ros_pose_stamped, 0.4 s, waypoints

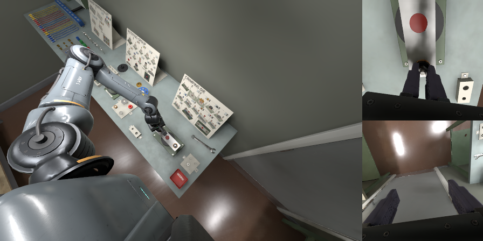R 355 -504 611, 0 0 -100, 0 100 0, 94. L 269 324 122, 0 0 -100, -96 26 0, 16. Base. Head 45 69. Camera 200 39 931, 26 26 -93, 71 -71 0
right_pose: {position: {x: 0.3551, y: -0.5038, z: 0.6110}, orientation: {x: 0.000, y: 1.000, z: 0.000, w: 0.000}}
right_gripper: {position: 0.0940}
left_pose: {position: {x: 0.2691, y: 0.3244, z: 0.1224}, orientation: {x: -0.607, y: 0.795, z: -0.002, w: 0.001}}
left_gripper: {position: 0.0164}
base: {forward: 0.0000, left: 0.0000, turn_left: 0.000}
head: {pan: 0.784, tilt: 1.200}

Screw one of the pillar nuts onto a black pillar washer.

right_pose: {position: {x: 0.3552, y: -0.5038, z: 0.6109}, orientation: {x: 0.000, y: 1.000, z: 0.000, w: 0.000}}
left_pose: {position: {x: 0.2693, y: 0.3243, z: 0.1225}, orientation: {x: -0.498, y: 0.867, z: -0.001, w: 0.001}}
left_gripper: {position: 0.0133}
base: {forward: -0.0001, left: -0.0001, turn_left: 0.000}
head: {pan: 0.781, tilt: 1.200}
